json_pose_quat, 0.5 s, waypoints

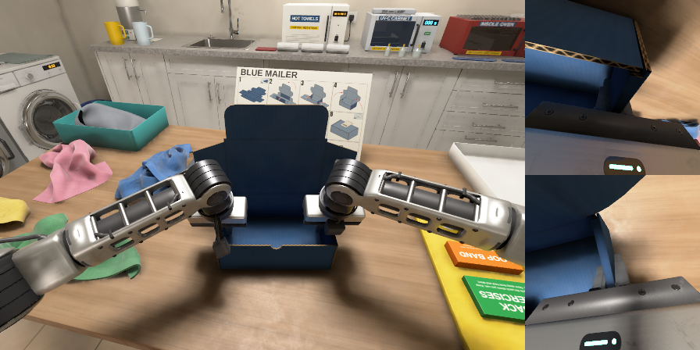R 526 -138 826, 38 0 -93, -1 -100 0, 9. L 520 87 825, 36 0 -93, 1 100 0, 9. Base. Camera 127 0 1270, 80 0 -59, 0 -100 0
{"right": {"position": [0.526, -0.138, 0.826], "rotation": [0.001, 0.981, -0.003, 0.193], "gripper": 0.009}, "left": {"position": [0.520, 0.087, 0.825], "rotation": [0.185, 0.006, 0.983, -0.001], "gripper": 0.009}, "base": [0.000, 0.000, 0.000]}

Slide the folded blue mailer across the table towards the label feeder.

{"right": {"position": [0.524, -0.138, 0.830], "rotation": [0.001, 0.980, -0.002, 0.199], "gripper": 0.029}, "left": {"position": [0.518, 0.087, 0.827], "rotation": [0.186, 0.008, 0.982, -0.002], "gripper": 0.030}}
